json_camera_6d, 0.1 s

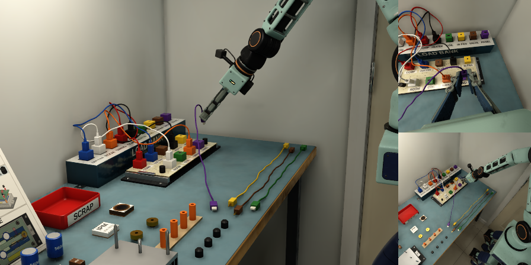R 25 -60 1512, -54 65 53, 33 -41 85, 16. Base. Camera 479, -1 -96 -27
{"arm": {"position": [0.025, -0.060, 1.512], "rotation": [-0.772, -0.636, -0.010, 0.330, -0.413, 0.849], "gripper": 0.016}, "base": [0.000, 0.000, 0.000]}

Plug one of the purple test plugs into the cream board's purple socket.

{"arm": {"position": [0.014, -0.036, 1.519], "rotation": [-0.677, -0.732, 0.072, 0.401, -0.286, 0.870], "gripper": 0.000}, "base": [0.000, 0.000, 0.000]}
